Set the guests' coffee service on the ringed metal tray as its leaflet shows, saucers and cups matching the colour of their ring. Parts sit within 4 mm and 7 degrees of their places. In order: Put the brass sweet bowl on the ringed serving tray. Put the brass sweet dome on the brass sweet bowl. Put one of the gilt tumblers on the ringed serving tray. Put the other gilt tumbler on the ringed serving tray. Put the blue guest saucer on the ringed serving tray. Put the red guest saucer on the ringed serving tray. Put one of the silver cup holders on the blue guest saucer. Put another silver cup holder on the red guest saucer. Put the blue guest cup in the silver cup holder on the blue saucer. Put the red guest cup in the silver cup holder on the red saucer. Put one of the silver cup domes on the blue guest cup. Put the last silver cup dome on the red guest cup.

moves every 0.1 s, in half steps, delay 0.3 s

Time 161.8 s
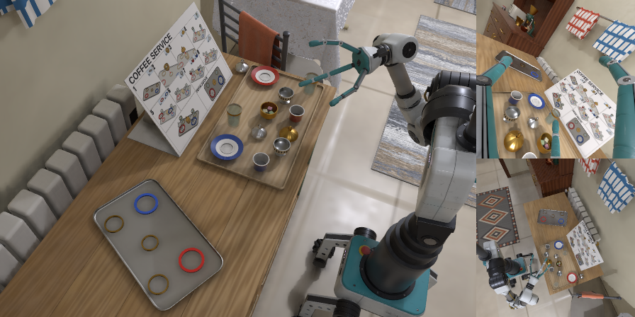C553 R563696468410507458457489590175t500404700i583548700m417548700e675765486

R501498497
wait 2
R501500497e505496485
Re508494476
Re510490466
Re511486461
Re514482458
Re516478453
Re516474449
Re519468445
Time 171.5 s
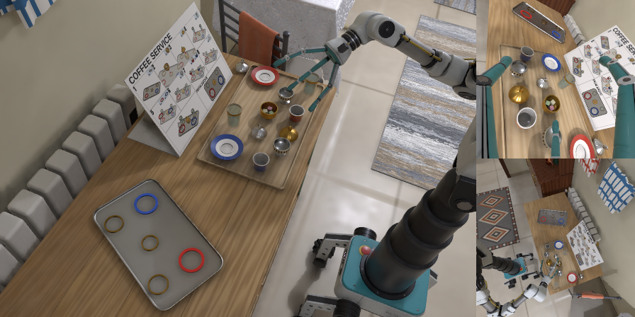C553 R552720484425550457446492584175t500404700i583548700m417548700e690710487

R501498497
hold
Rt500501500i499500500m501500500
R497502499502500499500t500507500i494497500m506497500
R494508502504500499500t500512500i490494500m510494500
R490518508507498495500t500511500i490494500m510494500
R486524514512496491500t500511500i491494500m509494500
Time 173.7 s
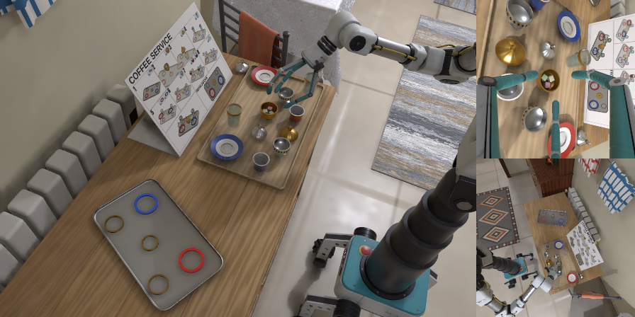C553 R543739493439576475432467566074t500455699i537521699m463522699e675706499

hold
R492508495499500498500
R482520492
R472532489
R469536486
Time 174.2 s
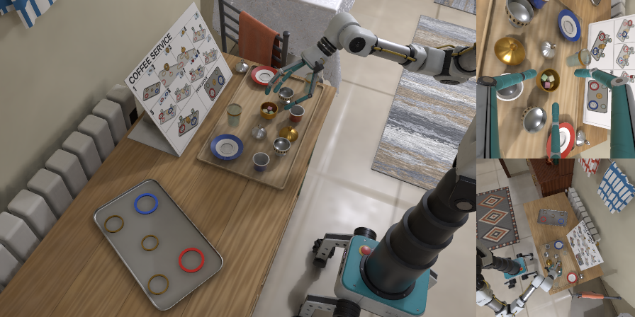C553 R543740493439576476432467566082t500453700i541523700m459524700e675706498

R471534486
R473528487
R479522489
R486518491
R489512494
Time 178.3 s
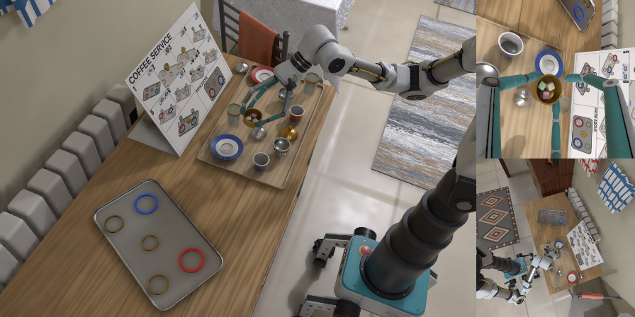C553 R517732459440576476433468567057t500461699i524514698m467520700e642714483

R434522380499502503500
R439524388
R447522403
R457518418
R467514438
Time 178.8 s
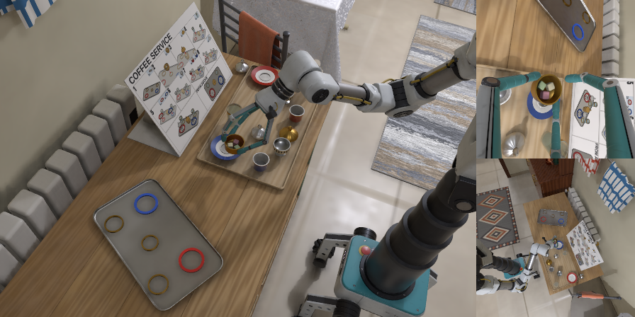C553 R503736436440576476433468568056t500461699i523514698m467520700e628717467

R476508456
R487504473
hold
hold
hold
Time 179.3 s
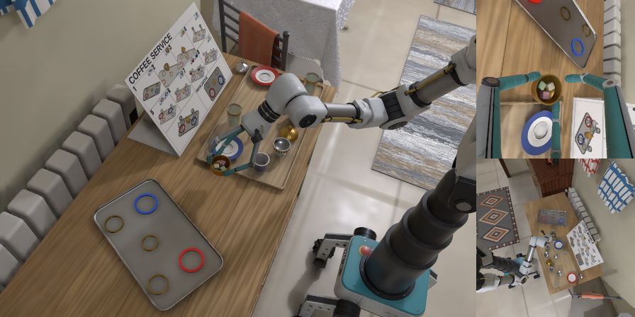C553 R496740422439576476434468568056t500461699i523514698m467520700e623717459

hold
B501503500
B504511500
R499498496502500499500 B508523500
B512535500
B516546500
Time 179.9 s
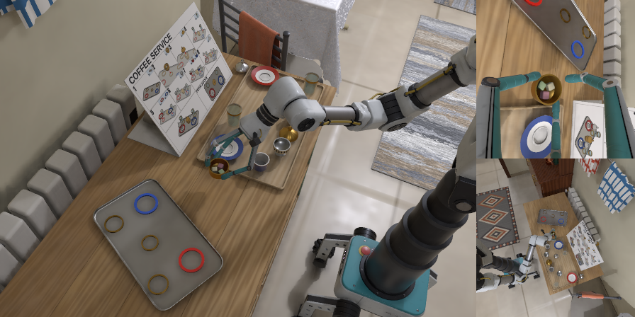C553 R495740421439575476434468568056t500461699i523514698m467520700e621717457

B519555501
R500498494 B521560501
B522563501
B523563501
B522561501
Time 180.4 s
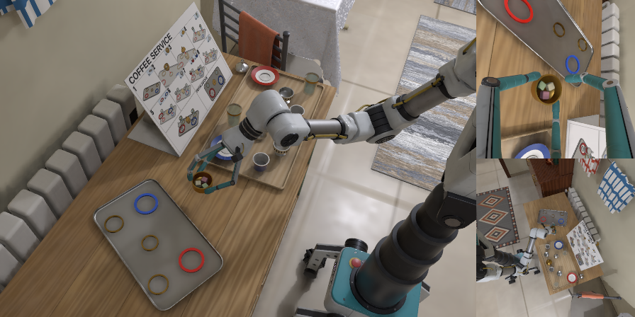C553 R482740406439576477434468568056t500461699i523514698m467520700e608717442

B520557500
B518550500
B515541500
B511531501
B506519501
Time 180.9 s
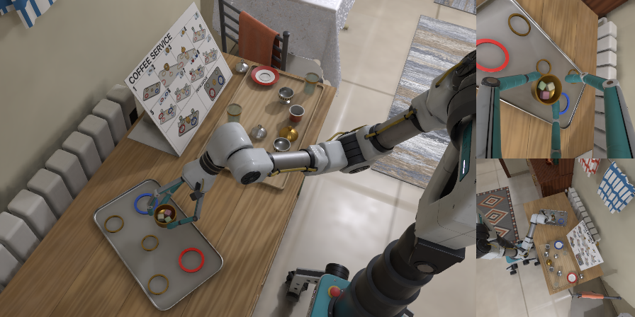C553 R458740377439576477434468567056t500461699i523514698m467520700e583717413

hold
hold
hold
hold
hold
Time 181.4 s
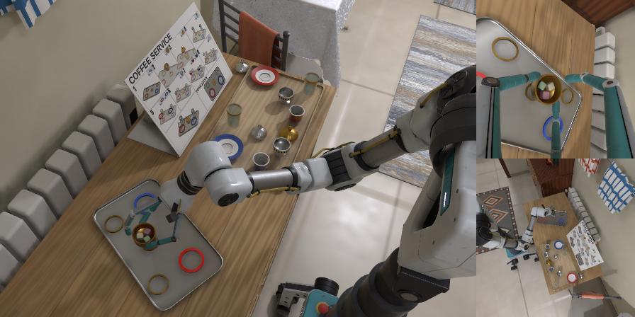C553 R450740367439576477434467567056t500461699i523514698m467520700e578717406

hold
hold
hold
hold
hold
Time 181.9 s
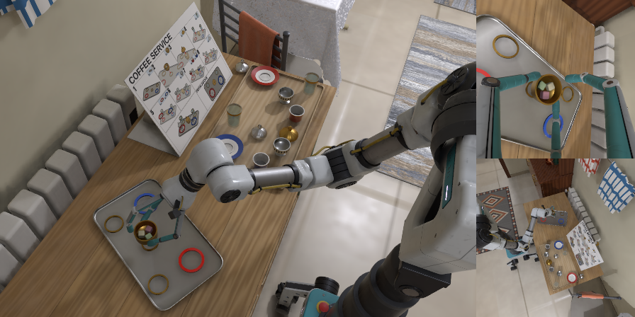C553 R451740368439576476434468567056t500461699i523514698m467520700e577717406

R503514501
R504530505
R507540506
R504538505498500501500
R503530501
R502524499
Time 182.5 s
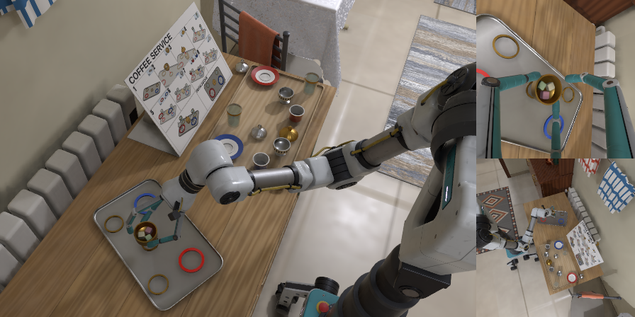C553 R451743369439576476434468567056t500461699i523514698m467520700e579718406

R502520499
R502516499
R501510497
R501506497t500505499m505493499
R501502497t500502500m502497500
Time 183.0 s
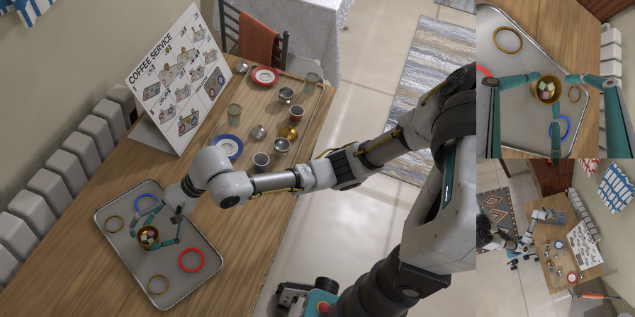C553 R451748369439576476434468568056t500461699i523514698m467520700e581718406

Rt500499500m499500500
Rt500499500i501501500m499501500
Rt500498500i502501500m498501500
Rt500498500i503502500m498501500
Rt500494500i507504501m495502500
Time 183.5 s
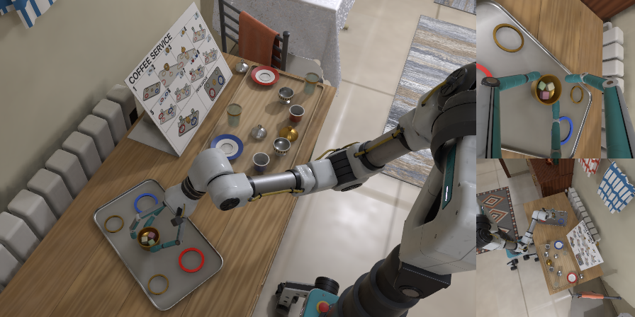C553 R451750369439575476434468568058t500460699i523514698m466520700e581719406

Rt500493500i514508501m494503500
Rt500496500i513507501m496502500
hold
Rt500501500
Ri502501500
hold
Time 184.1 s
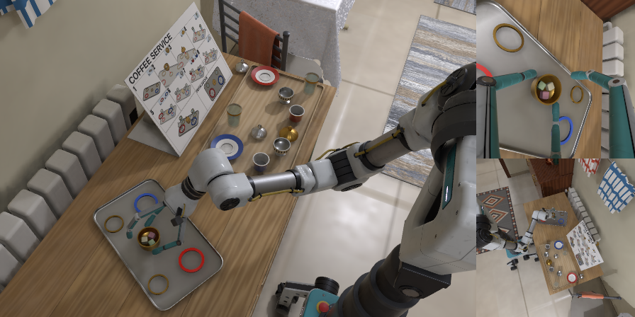C553 R451750369439576476434468568079t500452699i538522699m460524700e581719406

hold
R501494497
R501484497e501490487
R499468498e503476475
R501450497e504460466
R501434497e501450465
R501432497e501446470
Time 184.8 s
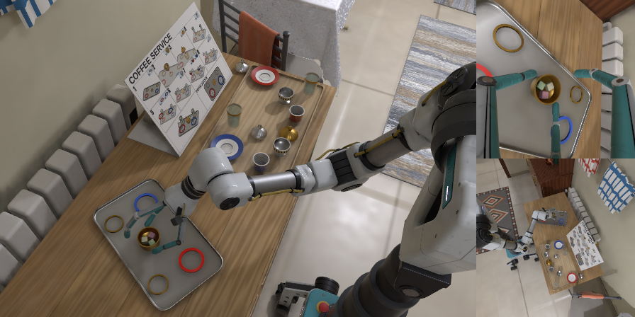C553 R451748370439575476434468568080t500453699i540523699m460524700e581718404

R501434497e501444474
R501436497e501444476
R501440497e503444480
R501442497e501444480
R501442497e501444480
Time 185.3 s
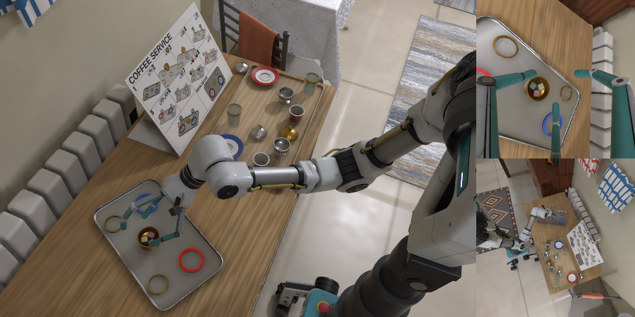C553 R451737369439575476434468568080t500453699i540523699m460524700e582710399

R501444497e501444480
R501444497e503444480
R501444497e502444478
R501450497e503444475
R501462497e503456475
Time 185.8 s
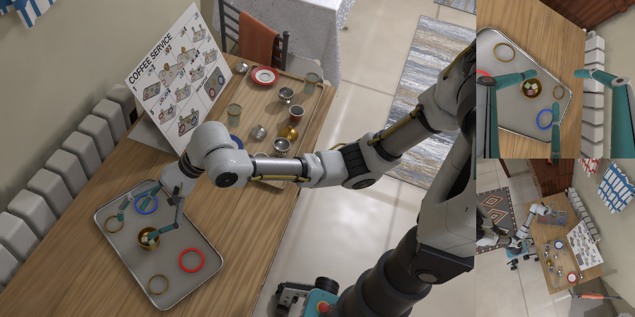C553 R451725369439576476434468568080t500453699i540523699m460524700e582697394

Re503474480
hold
hold
hold
R510498505t500502500i498499501m502498500
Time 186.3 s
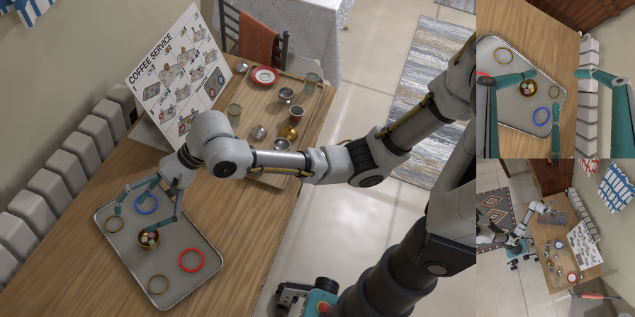C553 R451719369439575476434468568080t500453699i540523699m460524700e583689390

R520500512500502500500t500508500i493496501m507496500
R536504527501506502500t500512500i490494500m510494500
R551506538501510502500t500512500i489494500m511494500
R572510553501514502500t500512500i489494500m511494500
R588510566501518502500t500512500i490494500m511493500
R604514580501520502500t500512500i490494500m510494500
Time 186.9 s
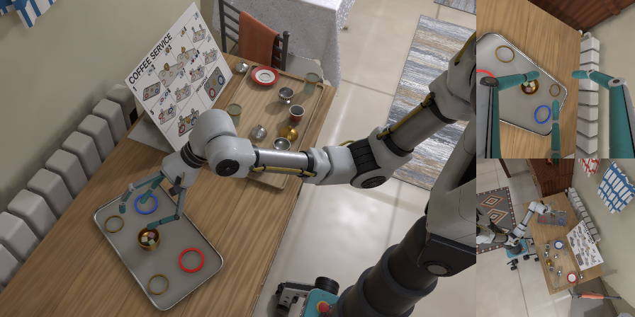C553 R454719372438575477435468569062t500463699i533519700m468519700e587691391

R615516586501522502500t500504499i494497498m506496498
R619518591500524500500t500501500i499499500m502499500
R623520594500526500500t500501500i498499500m502499500
R622520592501526502500t500507499i493496499m507496499
R623520594501526502500t500499500i500500501m501500500
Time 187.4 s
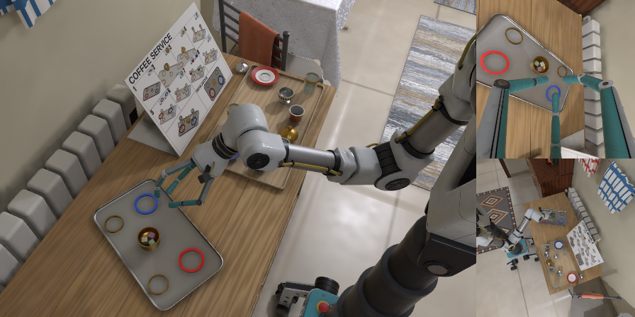C553 R472722387435574484444467576030t500478699i519511699m482510699e608695393

R622518592501526502500t500504499i495497498m505497498
R623518594503526501500t500498501i503502501m496502501e626484503
R622520592503526501500e622478500
R621520595503528501500e619472497
R620520593501528502500e614468490
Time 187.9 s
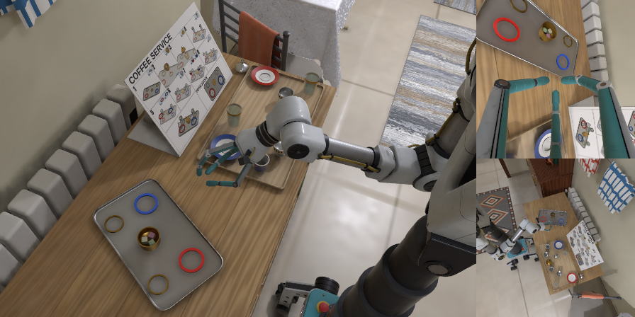C553 R495726406433574495458467585022t500481699i515509698m486508698e632695393

R621520595501528502500
R620520593501528502500
R620520593503528501500
R620520593503528501500
R620522593503526501500
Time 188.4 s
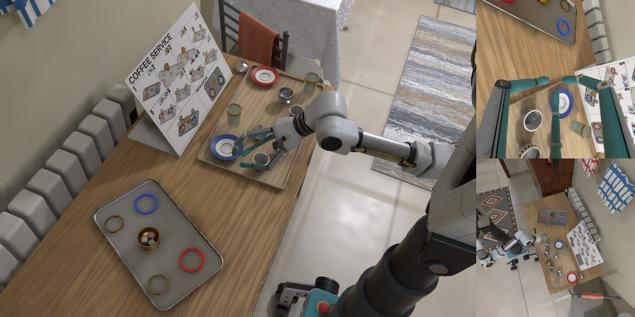C553 R518730426432573508474466591028t500480699i518510699m482510699e655689392

R619524595503526501500
R618524593503528501500
R613524591503528501500
R606524585503526501500
R592522576503522501500
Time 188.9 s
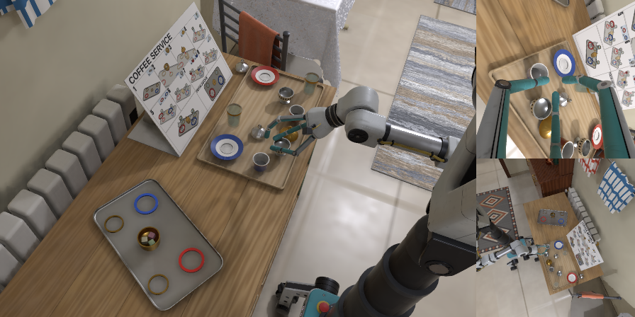C553 R539734443434572519489466593028t500480699i518510699m482510699e668683389

R574520563503518501500
R553518548502514499500
R535514534500510500500
R518510519
hold
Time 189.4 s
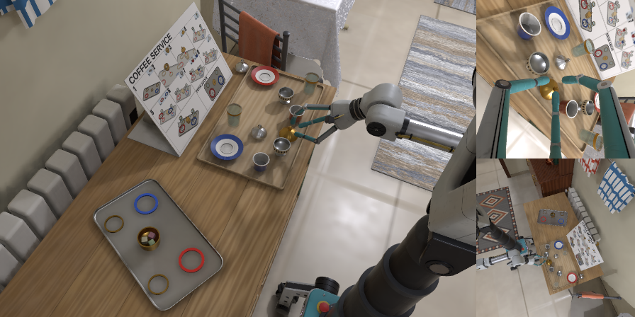C553 R560740462437571531506465593028t500480699i518510699m482510699e678676385

hold
hold
R499498498
hold
hold
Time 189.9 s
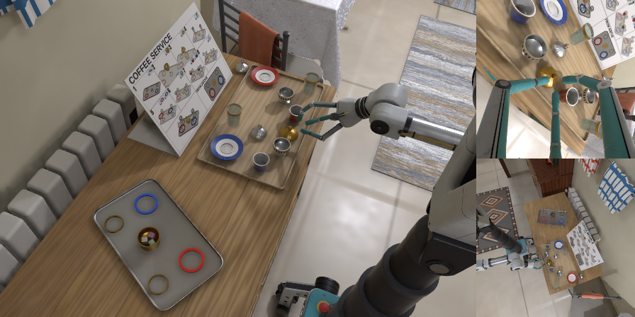C553 R563741466438571533509465593028t500480699i518510699m482510699e678676385

hold
R497498499
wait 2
R486512503
R475524508
R466534513
R465538516
R469534514
R473528513
R478522509
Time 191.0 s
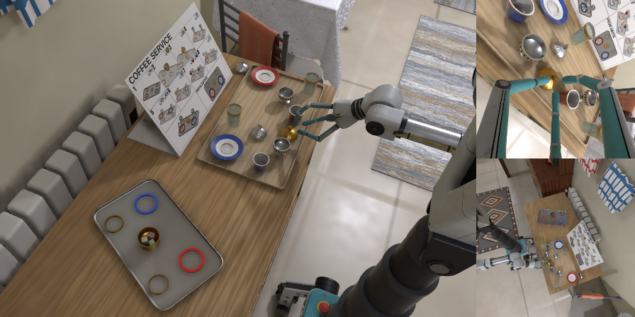C553 R560745467438571533509465593028t500480699i518510699m482510699e674679387

R481518507
R485512506
R491510504
hold
hold
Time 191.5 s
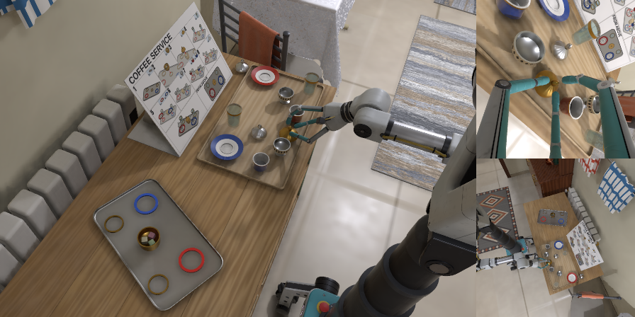C553 R555750470438571533509465593028t500480699i518510699m482510699e669682389

hold
Rt500503500i498499500m502499500
Rt500505500i496497500m504498500
hold
Rt500505500i496498500m504497500
Rt500505500i496498500m504497500
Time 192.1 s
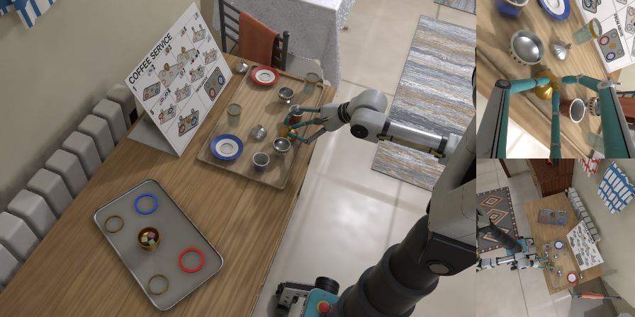C553 R554752470438571533509465593027t500480699i518510699m482510700e668683389

Rt500505500i496498500m504497500
Rt500505500i496498500m504497500
Rt500500499i496497500m504497500
Rt500504498i495497498m505496498
Rt500509497i490494496m509493496
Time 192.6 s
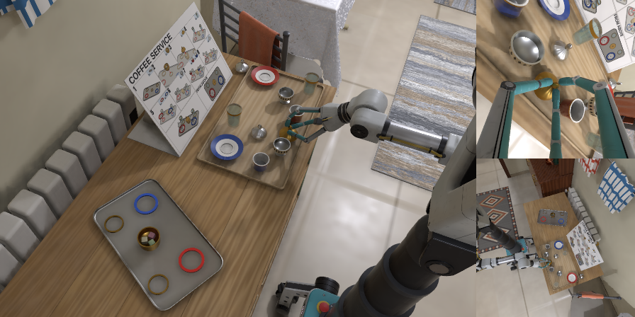C553 R554752470438571533509465593012t500487700i511506700m490507700e668683389

Rt500508498i491495496m508494496
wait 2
R499488498e506496509
R497476497e508494510
R495454498e513492512
R492436495e514492514
R480416486500498500500
R463402476500494500500t500508497m509494496
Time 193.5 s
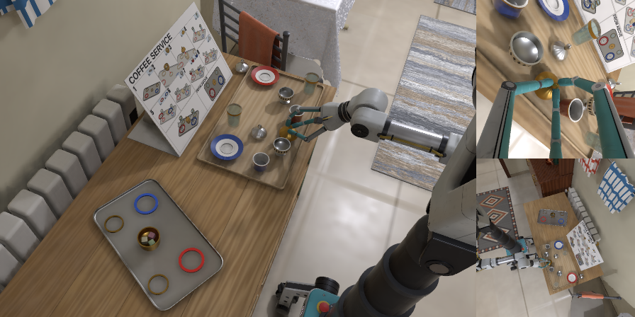C553 R554749470438571533509465593010t500488699i510506699m490506700e669682390

R441398463500490500500t500509497i490494496m510493496
R420402450500486500500t500510497i489493495m511492495
R405414438500482500500t500509497
R393426430500480500500
R388442423500478500500
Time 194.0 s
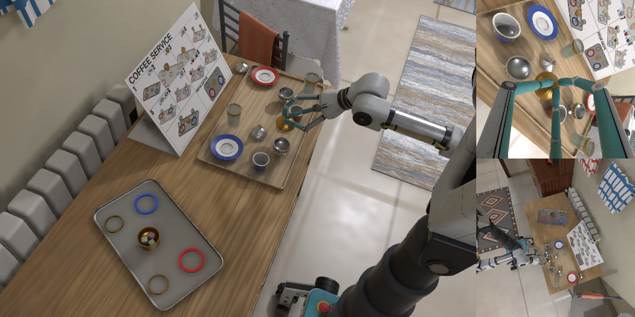C553 R548734466437571531506465593010t500489699i510506699m490507700e669682392

R385452420500478500500
R385464414500476500500
R384470412501476502500
R385480408500476500500e415524525
R386484407500476500500
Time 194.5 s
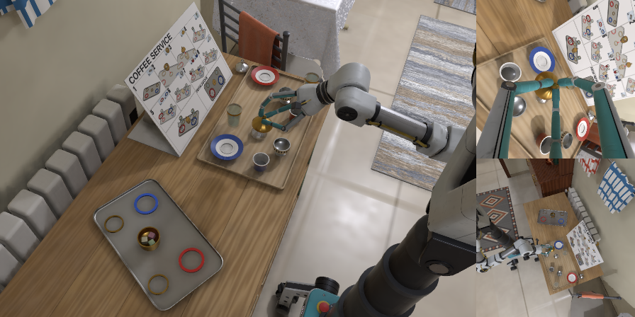C553 R525721450434572521492465593010t500489699i509505699m490506699e654689398

R388490404500474500500
R389494402498474501500
R392500398499474503500
R393502398500474500500
R395508395501474502500
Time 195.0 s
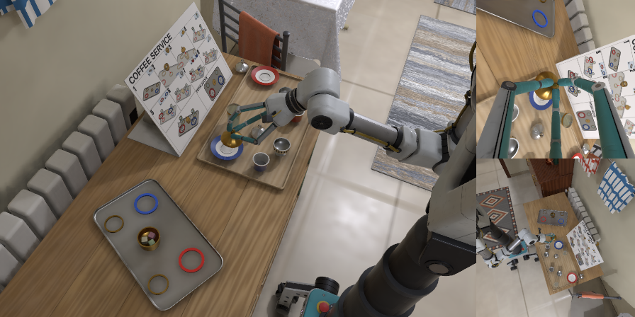C553 R505718434431572512478464591010t500489699i509505699m490506699e640693401

R396510394500474500500t500508497i491494496m510492495
R400514393500474500500t500507498i492495497m509493496
R404516392500474500500i493496497m508494496
R407522388501472502500t500508498i492495497m510493496
R409526387499472503500i493496497m508494496e422494492
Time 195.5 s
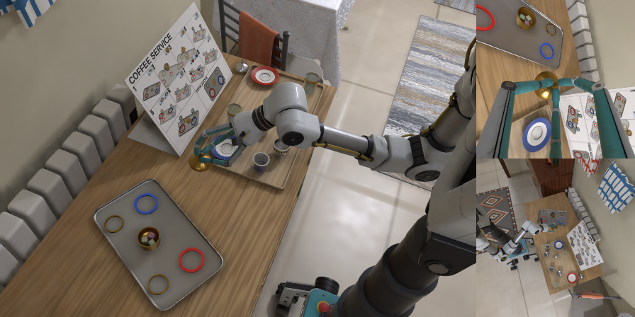C553 R482721411430572499462465585010t500488699i509505699m490506699e619695399

R413530386499472503500i492495497m510493496e423492489
R415534387498474501500t500509497i490494496m511492495e422490487
R423540391500476500500t500510497m512492495
R431544396500476500500
R446546412500480500500
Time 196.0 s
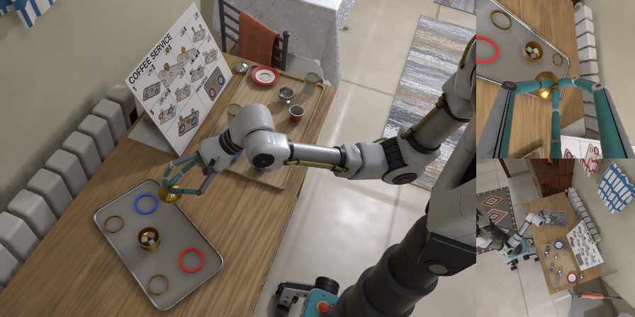C553 R465726389431571486447465577010t500488699i509505699m490506699e603694396

R460546430500484500500
R477542451
R489536472501494502500t500508497i491494496m510492495
Rt500506498i494496498m508494497
R500512496
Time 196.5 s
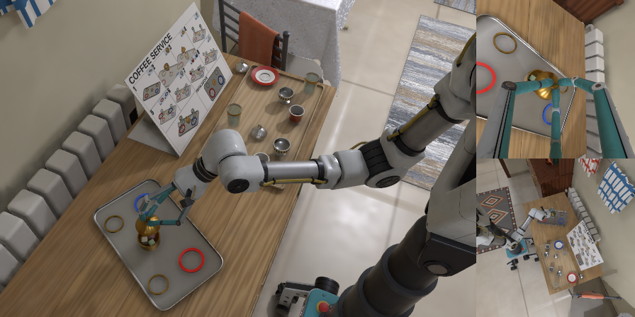C553 R454736372434572477438465570010t500489699i509505699m490506699e593692392

Rt500507498
R501500497
hold
hold
hold
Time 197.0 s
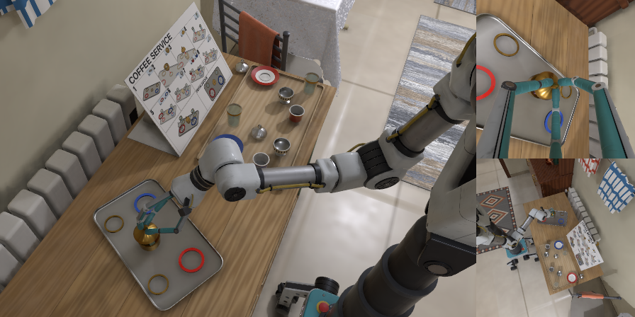C553 R454739371434571477437464569010t500488699i510505699m490506699e593692391

hold
R503496497
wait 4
R499504498501500491500
R499508498500500485500
R499514496500500485500
R500518496
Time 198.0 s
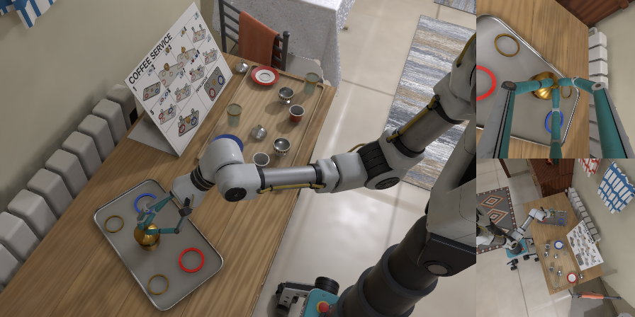C553 R454739371434572477437465569010t500488699i510505699m490506699e592692391

R500516496
R501512497
R501510497
R501508497t500505499i495497498m506495498
Rt500502499i498499499m502498499
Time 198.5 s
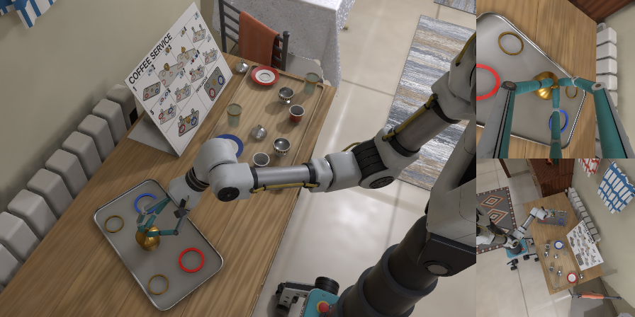C553 R454742370439576477435469569010t500488699i510505699m490506699e589691391

Rt500499500i501500500m499500500
Rt500499500i501501500m499501500
Rt500498500i502501500m498501500
Rt500498500i502501500m498501500
Rt500494500i505503500m495502500
Rm495502500
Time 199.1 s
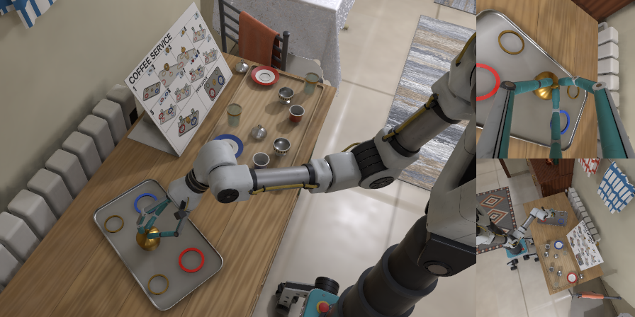C553 R454744370439576477435469569015t500486700i512507699m488508700e589691391

Rm495502500
hold
Rm497500500
Rm499500500
Rm500499500
hold
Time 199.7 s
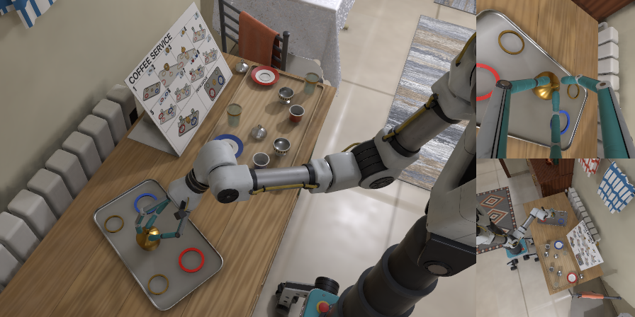C553 R454744370439576477435469569026t500481700i516509699m482510699e589691391

hold
R507490502m501500500
R514482503
R525466509m501500500
R537454518500502500500t500498500i503502500m498501500
R548452541500508500500t500492500i508504500m493504500
R559460567501514502500t500487500i512507500m488506500
R567470594501520502500t500483500i514508500m486508500e573512532
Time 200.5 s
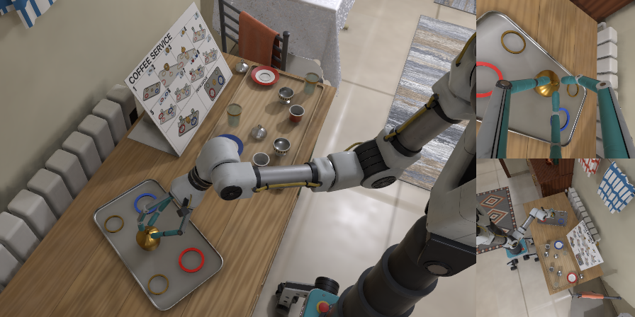C553 R457740372439576477435469569026t500480700i517510699m483510699e592692392

R573478609500524504500t500486500i512507500m488507500e582512534
R574482619500528504500e584510534
R577486620500528504500
R575488621500528504500
R575490621501528504500
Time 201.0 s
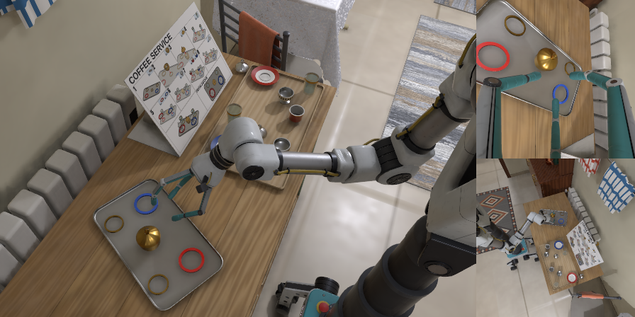C553 R469734390435575485445468577066t500460700i534520700m466520699e605695398

R573492622501530504500
R573494622501530504500
R574496624501530504500
R574496624501528504500
R573496622502528506500
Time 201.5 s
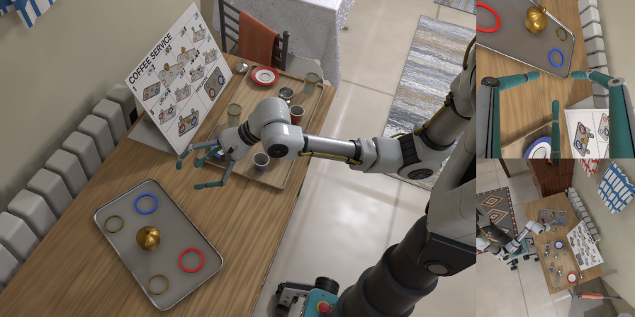C553 R483732414432573497461467586068t500459700i535520700m465520699e621695401

R573496622502530506500e562490515
R573498622504530505500
R572500624503530503500
R571500622503530503500
R569502621503528503500
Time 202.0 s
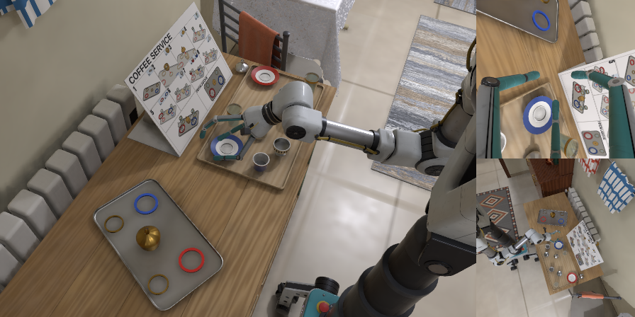C553 R495732437430571509478466591068t500459700i535520700m465520699e630694403

R567504618503528503500
R563504611503526503500
R553506597503524503500
R545506581501520504500
R530508561501516504500
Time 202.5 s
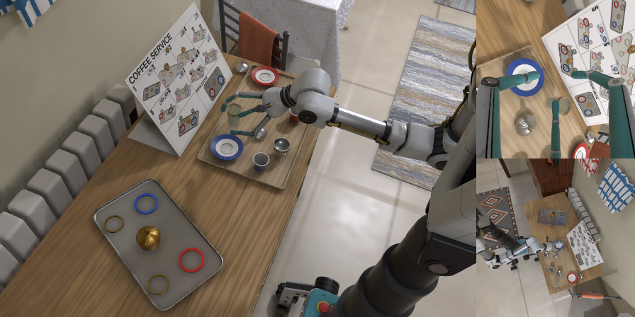C553 R509733465432569525498464593068t500459700i535520700m465520699e640692406

R521508543
R509506524
R504502511502504499500
hold
R501498497
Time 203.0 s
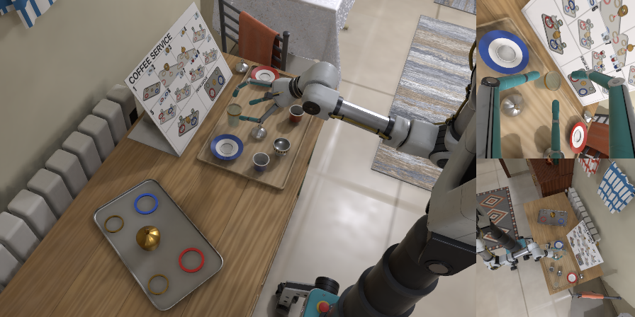C553 R515734478433567532507464593068t500459700i535520700m465520699e641692406

hold
hold
R490508502
R479518506500498500500
R470528512e474500521
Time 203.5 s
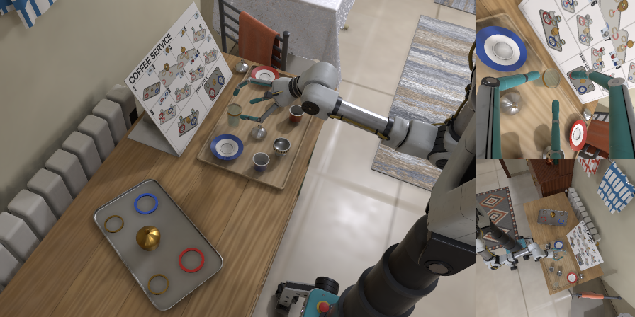C553 R515735478434568533508463593068t500459700i535520700m465520699e640692405

R467532515e470500522
R469530514e471500518
R472526511
R477520507
R483514505
